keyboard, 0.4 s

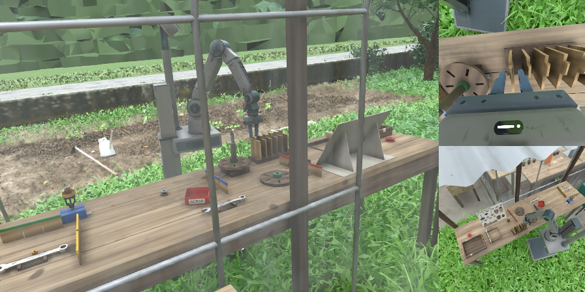R 159 508 1821, -1 100 0, 88 1 48, 28. Base. Camera 1464, -3 29 96, 100 9 0

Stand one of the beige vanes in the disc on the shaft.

> a1 f19
